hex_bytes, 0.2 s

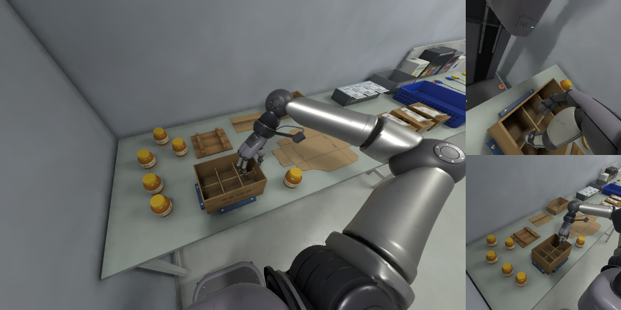R 60 397 288, 13 99 -3, -87 9 -48, 40, tips 12 13 105, 20 66 106, 5 66 106, -8 34 56. Base. Camera 1355, 0 76 65, 100 0 0

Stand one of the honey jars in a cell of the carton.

8DA5E783F7D08CE7355E8800800800800800800800800800800800800800800800
